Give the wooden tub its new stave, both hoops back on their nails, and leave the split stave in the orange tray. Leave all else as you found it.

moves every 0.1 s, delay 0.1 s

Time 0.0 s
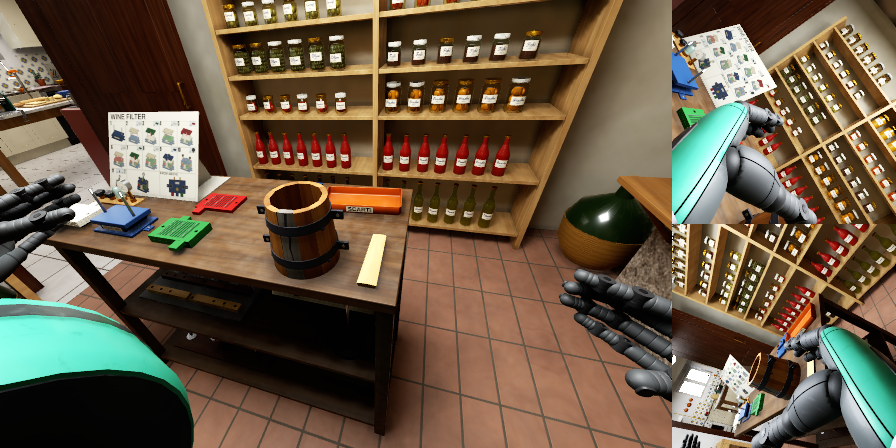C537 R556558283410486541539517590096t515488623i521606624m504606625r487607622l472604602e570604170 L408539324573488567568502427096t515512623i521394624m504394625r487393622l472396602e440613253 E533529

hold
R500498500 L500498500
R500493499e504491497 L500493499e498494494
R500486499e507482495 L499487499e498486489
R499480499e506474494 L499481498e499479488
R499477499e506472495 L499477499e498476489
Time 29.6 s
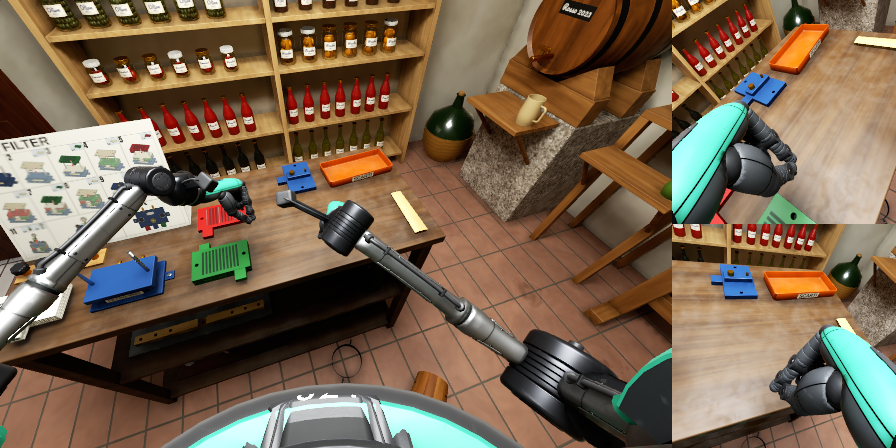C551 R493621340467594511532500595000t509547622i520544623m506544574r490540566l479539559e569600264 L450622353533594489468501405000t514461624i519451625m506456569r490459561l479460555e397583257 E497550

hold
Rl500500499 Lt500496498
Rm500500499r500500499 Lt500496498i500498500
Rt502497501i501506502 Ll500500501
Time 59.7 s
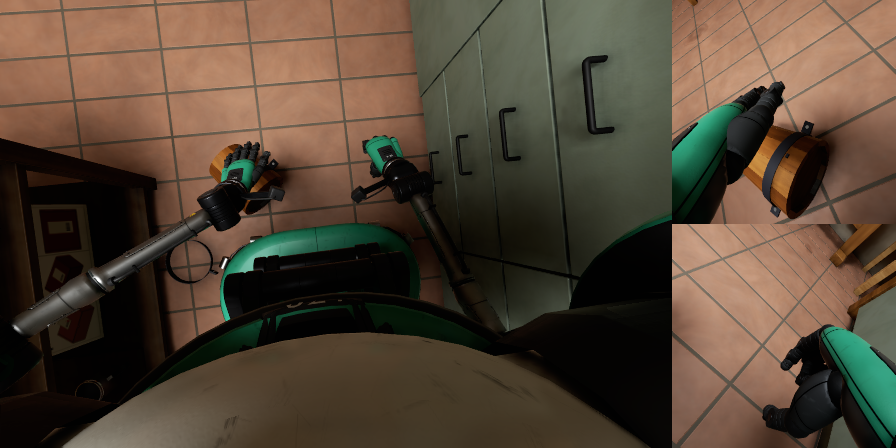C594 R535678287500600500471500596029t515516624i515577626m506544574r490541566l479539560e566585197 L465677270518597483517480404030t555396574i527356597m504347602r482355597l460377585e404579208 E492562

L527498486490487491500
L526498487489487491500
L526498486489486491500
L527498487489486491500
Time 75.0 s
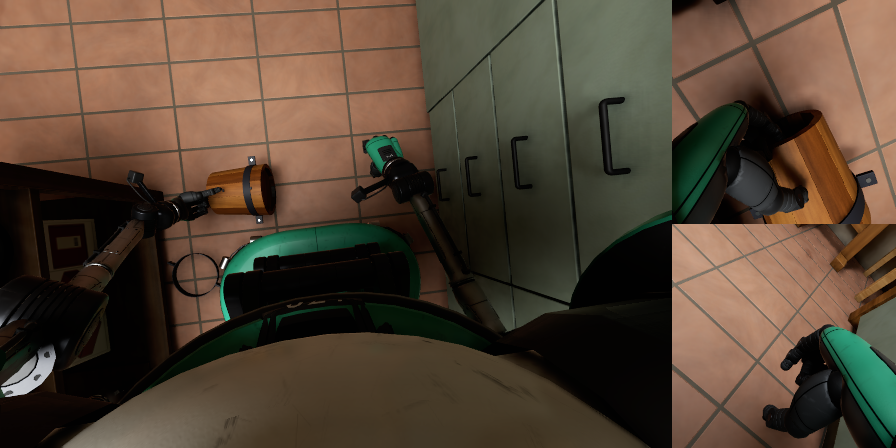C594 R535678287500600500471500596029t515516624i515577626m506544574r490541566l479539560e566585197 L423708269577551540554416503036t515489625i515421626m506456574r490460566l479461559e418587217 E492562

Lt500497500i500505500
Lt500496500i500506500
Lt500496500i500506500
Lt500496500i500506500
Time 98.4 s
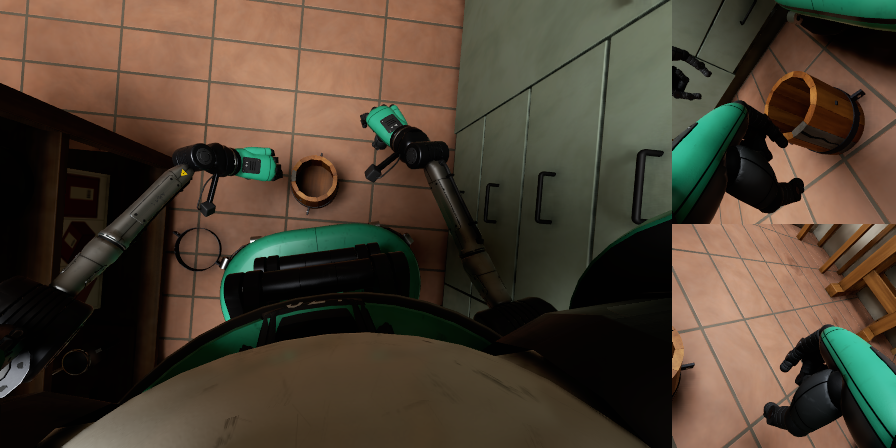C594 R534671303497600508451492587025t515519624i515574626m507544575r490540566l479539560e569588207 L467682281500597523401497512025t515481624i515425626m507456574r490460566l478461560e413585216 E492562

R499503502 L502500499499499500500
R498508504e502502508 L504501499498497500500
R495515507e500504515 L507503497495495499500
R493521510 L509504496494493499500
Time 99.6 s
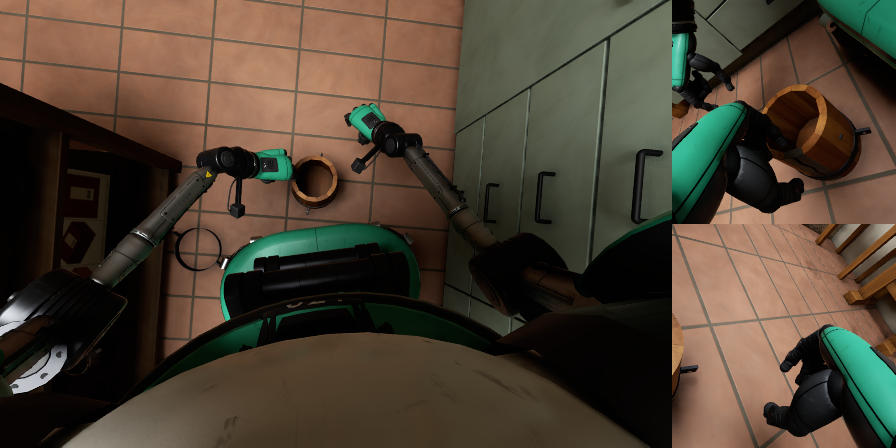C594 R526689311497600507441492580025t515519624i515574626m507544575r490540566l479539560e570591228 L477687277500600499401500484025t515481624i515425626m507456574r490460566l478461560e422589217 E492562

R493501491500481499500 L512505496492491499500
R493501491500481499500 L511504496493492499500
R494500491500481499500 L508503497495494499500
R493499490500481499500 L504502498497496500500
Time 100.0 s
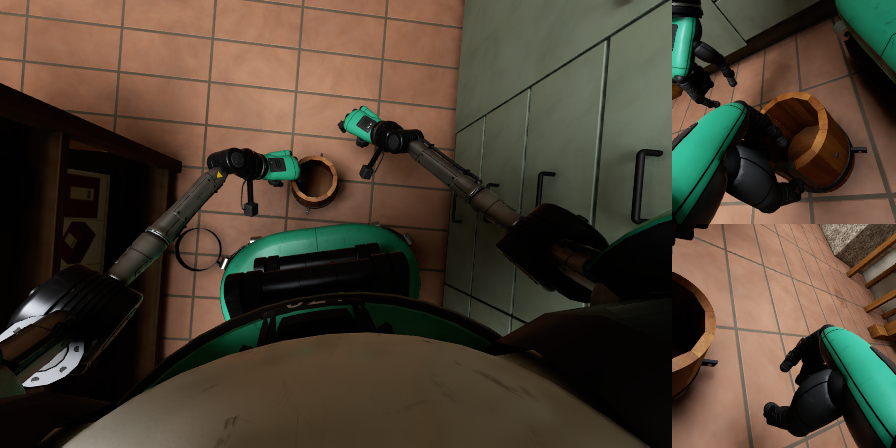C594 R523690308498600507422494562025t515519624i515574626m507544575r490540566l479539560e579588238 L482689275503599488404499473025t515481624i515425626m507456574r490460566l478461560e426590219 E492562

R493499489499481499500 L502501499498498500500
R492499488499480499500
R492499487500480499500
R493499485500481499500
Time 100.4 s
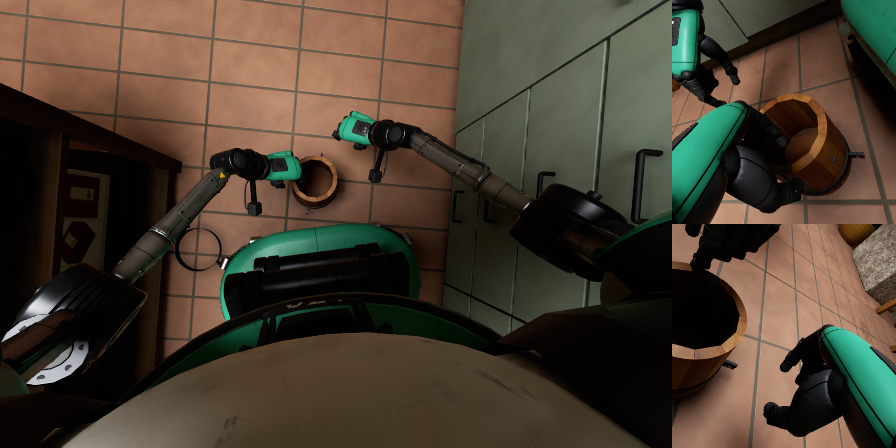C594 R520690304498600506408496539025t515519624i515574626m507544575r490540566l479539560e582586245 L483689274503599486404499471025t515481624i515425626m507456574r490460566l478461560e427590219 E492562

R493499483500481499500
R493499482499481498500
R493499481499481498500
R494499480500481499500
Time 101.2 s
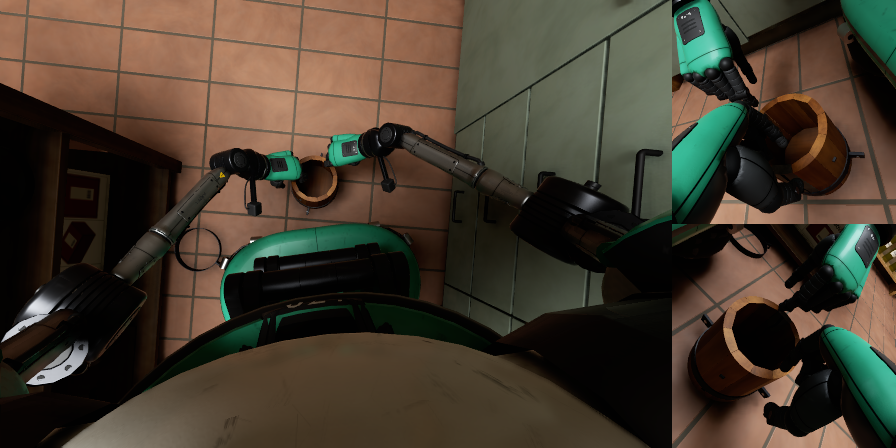C594 R514690289499600506401500487025t515519624i515574626m507544575r490540566l479539560e582585247 L483689274503599486404499471025t515481624i515425626m507456574r490460566l478461560e427590219 E492562

R496499486499487499500
R497499491499492500500
R499499495500496500500
hold
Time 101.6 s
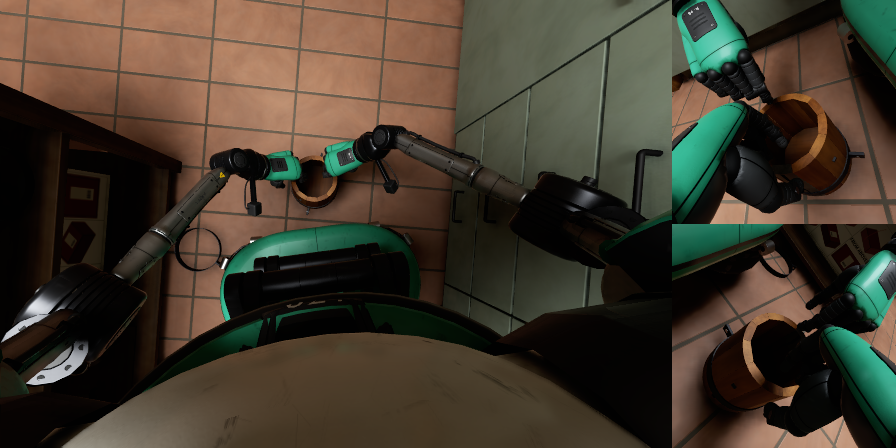C594 R513689283499600505404501471025t515519624i515574626m507544575r490540566l479539560e581585249 L483689274503599486404499471025t515481624i515425626m507456574r490460566l478461560e427590219 E492562

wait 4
L501499500
hold
hold
R500500500
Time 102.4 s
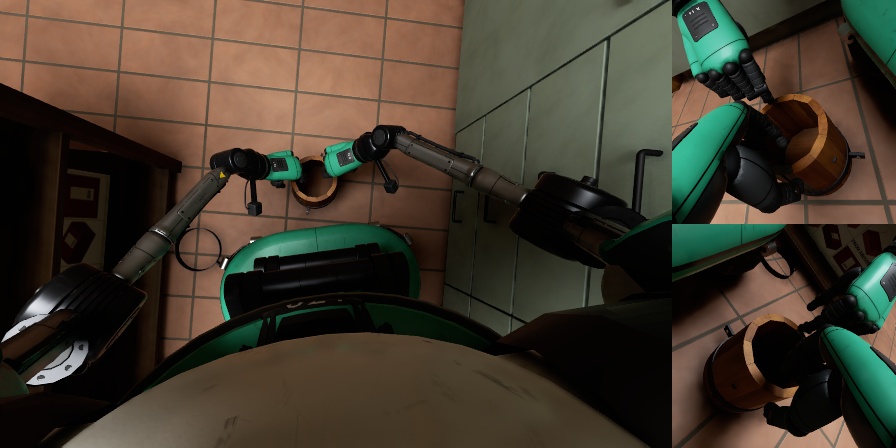C594 R513689283500600506405501470025t515519624i515574626m507544575r490540566l479539560e581585249 L483689274503599486404499471025t515481624i515425626m507456574r490460566l478461560e427590219 E492562

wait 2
R499503501500499500500 L500502499501499500500
R498508502 L500506498501497500500
R498514503500498500500 L500512497501496501500
R498518503500497500500 L500516497501496501500
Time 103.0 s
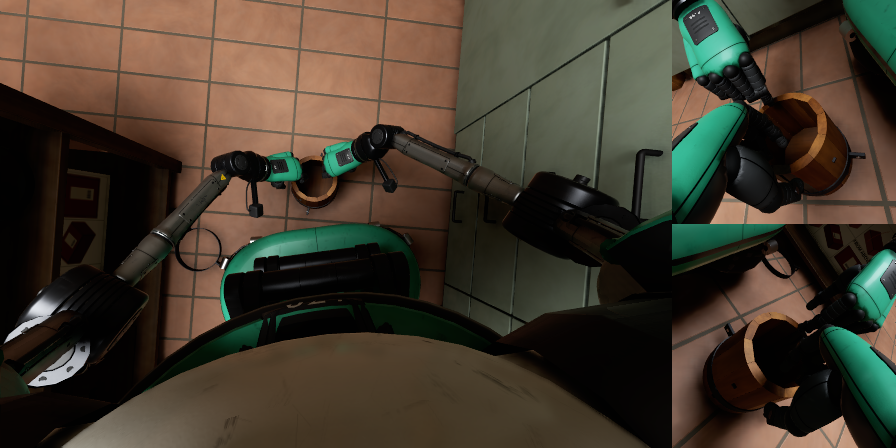C594 R512692284499600505405501469025t515519624i515574626m507544575r490540566l479539560e579586249 L483691274503599487405499468025t515481624i515425626m507456574r490460566l478461560e428590218 E492562

R498519502 L500517498
R499517501 L500516499501499500500
R500516501 L500516500
R500515501 L500515500
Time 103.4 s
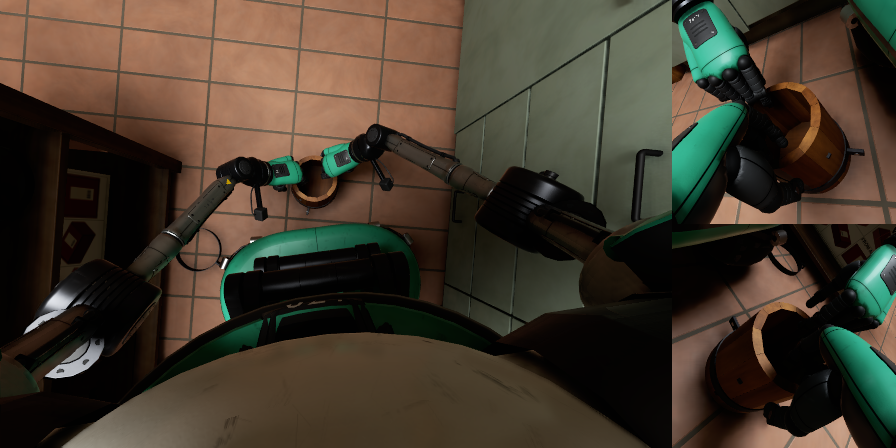C594 R512699285499600505406501467025t515519624i515574626m507544575r490540566l479539560e570588251 L483698273503599488406499465025t515481624i515425626m507456574r490460566l478461560e432591220 E492562

R500511500 L500511500
R500507500 L500507499
R500503500
hold
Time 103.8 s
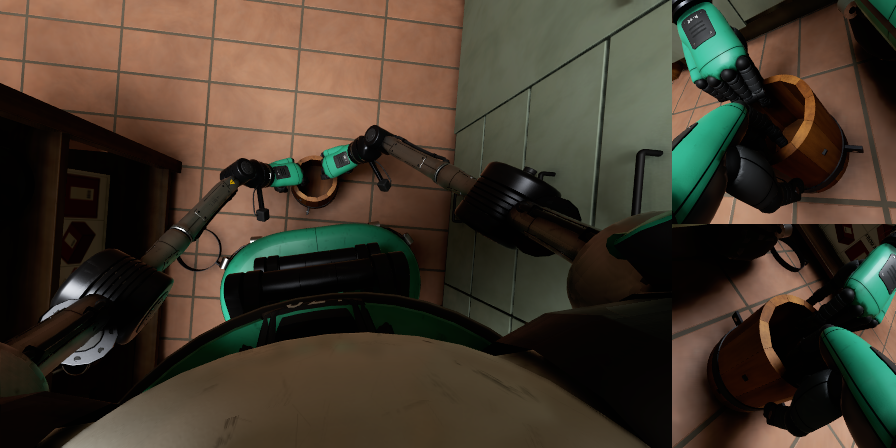C594 R512703285499600505406501467025t515519624i515574626m507544575r490540566l479539560e563588252 L483702273503599488406499465025t515481624i515425626m507456574r490460566l478461560e436592223 E492562

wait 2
Rt500503500i500497500 Lt500498501i500504500
Rt500505500i500495500 Lt500496501i500506500
Ri500494500 Li500506500
Rt500504500i500494500 Lt500495500i500506500
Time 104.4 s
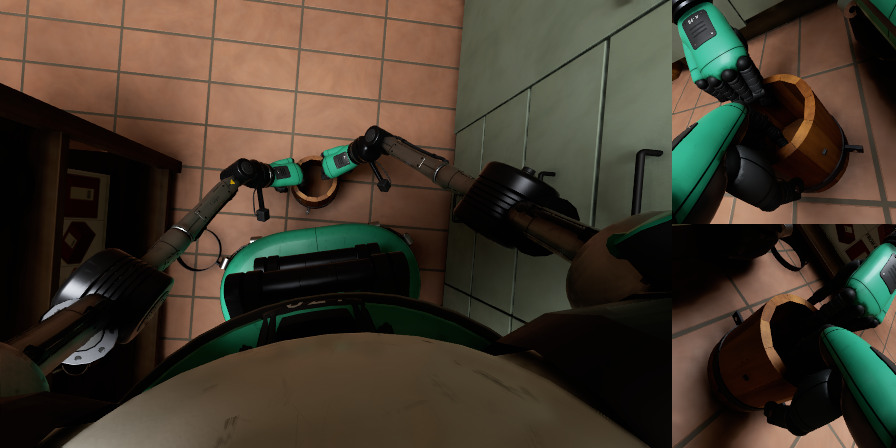C594 R512703285499600505406501467021t515521624i515572626m507544575r490540566l479539560e562588252 L483702273503599488406499465022t515479625i515429626m507456574r490460566l478461560e436592223 E492562

Rt500504500i500494500 Lt500494500i500506500
Ri500494500 Lt500494500i500506500
Rt500504500i500494500 Lt500494500i500506500
Rt500504500i501494500 Lt500495500i500507500
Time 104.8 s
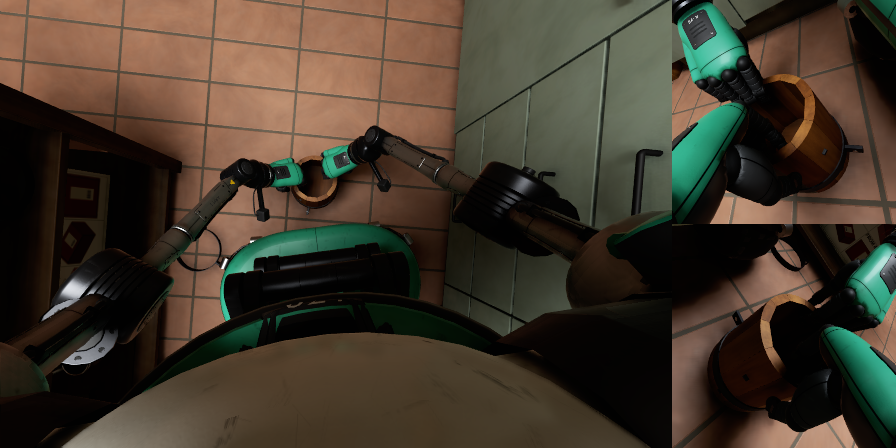C594 R512703285499600505406501467013t515526624i515565626m507544574r490540566l479539560e562588252 L483702273503599488406499465012t515473625i515436626m507456574r490460566l478461560e436592223 E492562

Rt500504500i501494500 Lt500494500i501507500
Rt500504500i500499499 Lt500494499i500502499
Rt500504500i500499499 L499500500t500494500
Rt500504500 Lt500495500
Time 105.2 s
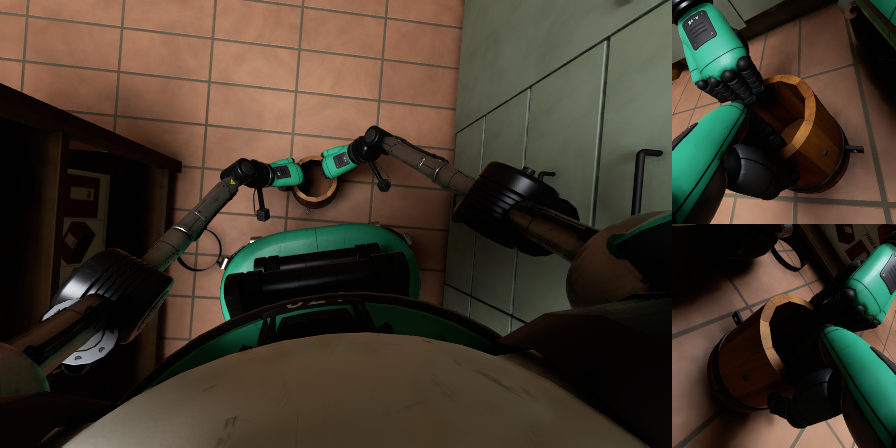C594 R512703285499600505406501467007t515531624i516561626m507544574r490540566l479539560e562588252 L483702273503599488406499465003t515466625i515440627m507456574r490460566l478461560e436592224 E492562

Rt500504500i500499500 Lt500500499i501504499
Rt500504500 Lt501494497i502512497m500501499r500500498l501499499
Rt500504500 Lt501487494i503519493m500500497r500500497l501500497
Rt500504500 Lt502482493i504523491
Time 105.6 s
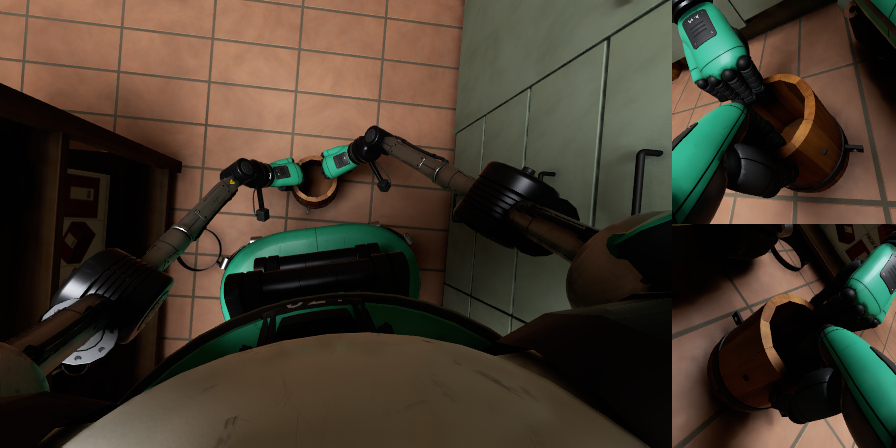C594 R512703285499600505406501467002t515535624i516562626m507544575r490540566l479539560e562588252 L483702273503599488406499465001t515464624i516439626m507456574r490460566l479461560e436592224 E492562

Rt499500500i500497499 Lm500500497r500500497l501500497
Rt500507497i501489497m500500498r500500499l500500499 Lm500500497r500500497l501500497
Rt501514494i503482494m500500497r500500497l501500497 Lm500500497
Rt502519492i504479492m500500497 Lm500500497r500500497l500500498
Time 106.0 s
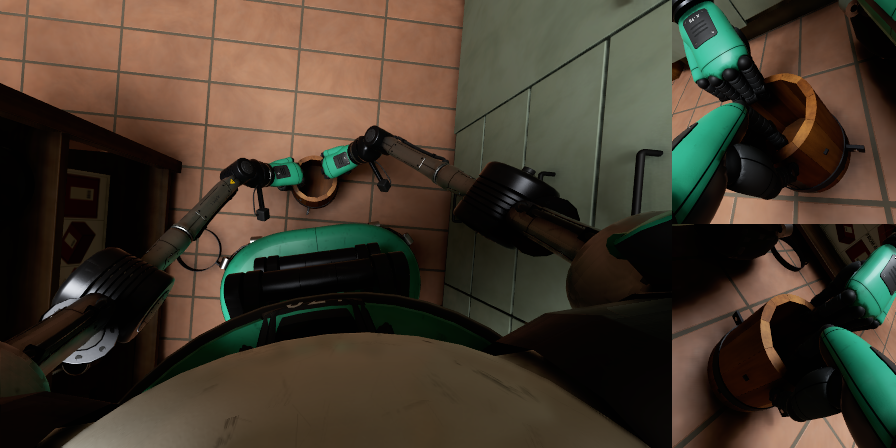C594 R512703284499600505406501467000t515537624i515560626m507544574r490540566l478539559e562588252 L483702274503599488406499465000t516463624i518441626m507456570r490460562l479461555e436592224 E492562

Rm500500497r500500497 Lm500500497l500500498
Rm500500497r500500497l501500497
Rm500500497 Lm500500497r500499497l500499498
Rm500500497r500500497
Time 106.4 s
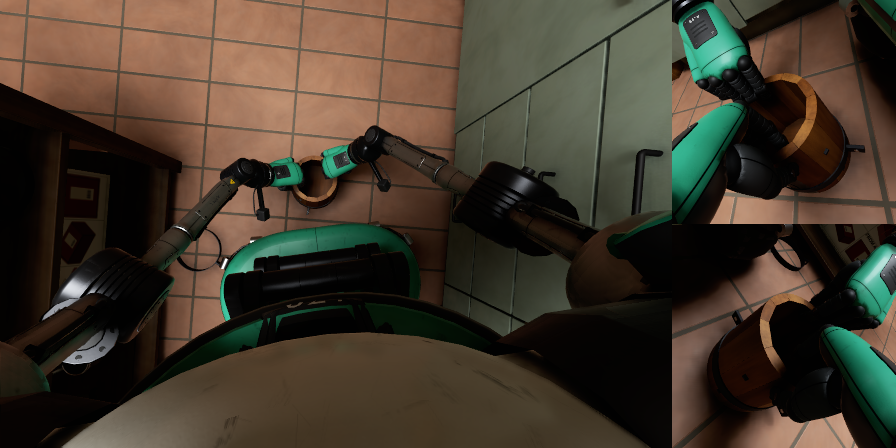C594 R512703285499600505406501467000t516538624i517560626m507544570r491540562l479539556e562588252 L483702274503599488406499465000t517463624i518441626m507456566r490460559l479461553e436592224 E492562

Rm500500497r500500497l500500498 Lm500500497
hold
Rm500500497r499501497l500500498 Lm500499498r500499499l500499499
hold
L500499499
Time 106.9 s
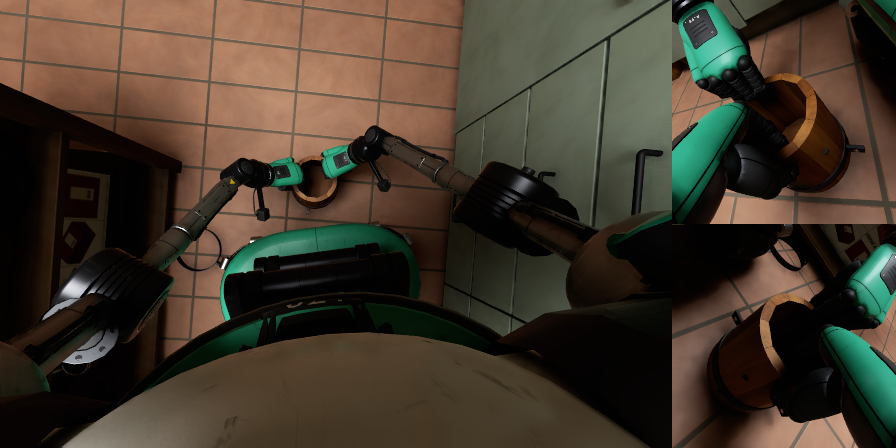C594 R512703285499600505406501467000t516538624i517560626m507544566r491540558l479539553e562588252 L483702274503599488406499465000t517463624i518441626m507456563r490459557l479460552e436592224 E492562

R500497500t502518493m500501498r500501499l500501499 L500497499t501483493r499499499l500499500
R500495500 L500495499
R500492500 L500492499
R501488501r500501499l500501499 L500487500
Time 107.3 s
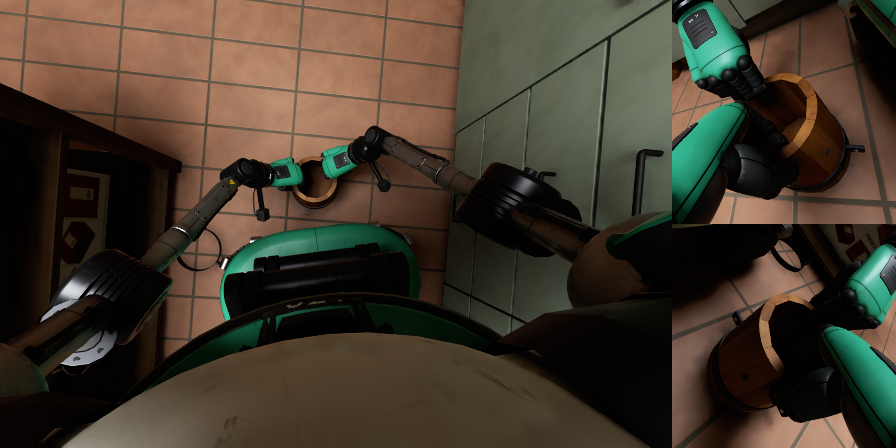C594 R512703284499600505406501467000t516538624i517560626m507545563r490541557l479540552e563588252 L483702273503599488406498465000t517463624i518441626m507455562r490458556l478458551e435591223 E492562

R501484500 L500484500
R500481500 L500483500
R500482500e521495501 L500482500
R500485500 L500484500
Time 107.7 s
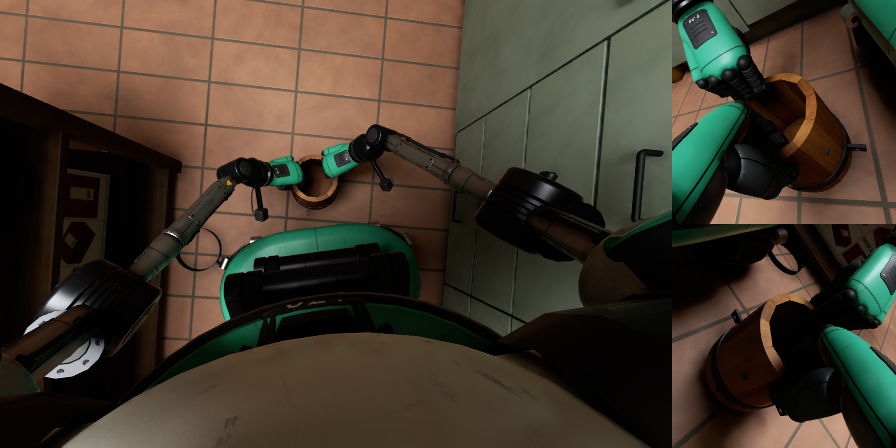C594 R512698284499600505406501467000t516538624i517560626m507545563r490542556l478541551e571587250 L483696273503599488406499465000t517463624i518441626m507455562r490458556l478458551e431591219 E492562

R500489500 L500489499
R500493500 L500494499t502483493r500499500
R500496500
hold
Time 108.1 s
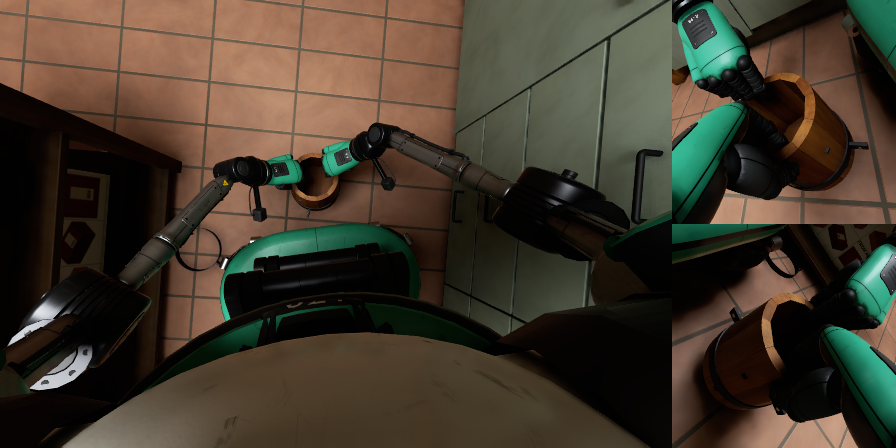C594 R512693284499600505406501467000t516538624i517560626m507545563r490542556l478541551e576586251 L483692273503599488406499465000t517463624i518441626m507455562r490458556l478458551e428591217 E492562

hold
hold
B502500500
Rt503517494r499501500l500501500 B506499500
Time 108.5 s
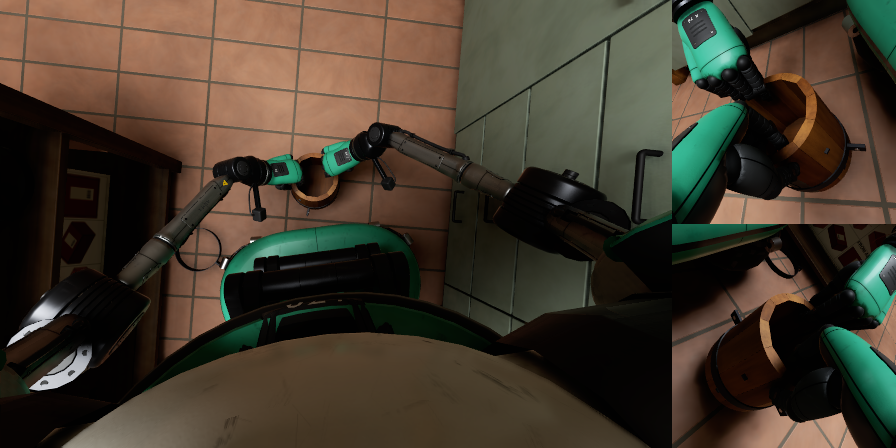C594 R512693284499600505406501467000t516538624i517560626m507545563r490542556l478541551e576586251 L483692273503599488406499465000t518463624i519441626m507455562r490457556l478458551e428591217 E492562

B511498500
B515497501
B520496501
B524496500
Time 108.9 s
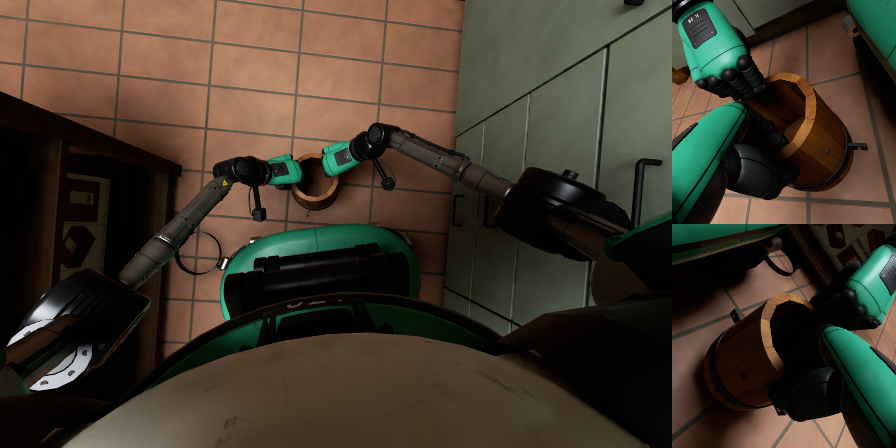C594 R512693284499600505406501467000t517538624i518560626m507545563r489543556l478542551e576586251 L483692273503599488406499465000t518463624i519441626m507455562r490457556l478458551e428591217 E492562

L500498500 B528495500
B531495500
B534494501
B537494500
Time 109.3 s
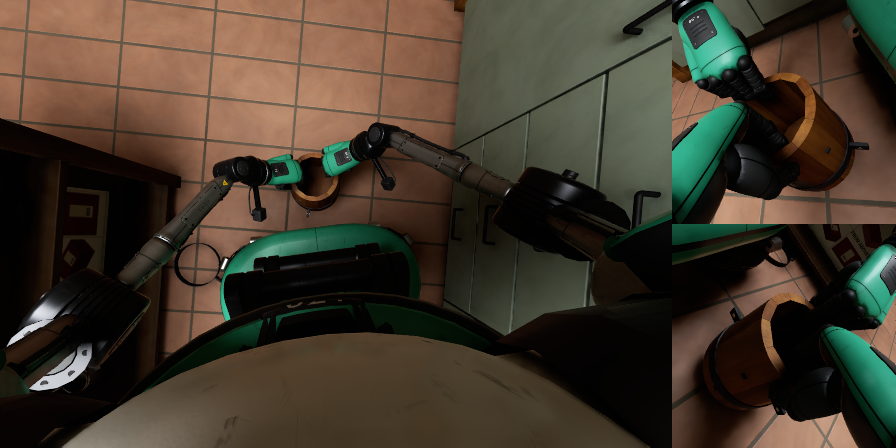C594 R512693285499600505406501467000t517538624i518560626m507545563r489543556l478542551e576586251 L483692273503599488406499465000t518463624i519441626m507455562r490457556l478458551e428591217 E492562

B540493501
B542492500
B543492501
B545492500
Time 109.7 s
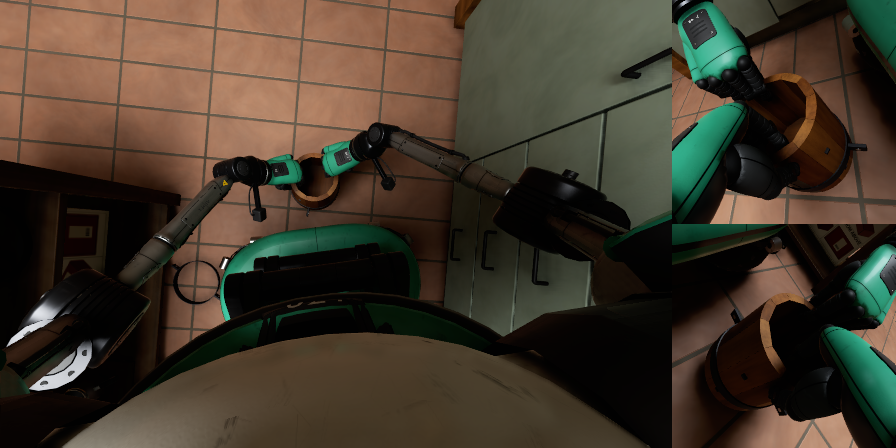C594 R512693284499600505406501467000t517538624i518560626m507545563r489543556l478542551e576586251 L483692273503599488406499465000t518463624i519441626m507455562r490457556l478458551e428591217 E492562

B546492501
B546492500
B545492501
B544492500
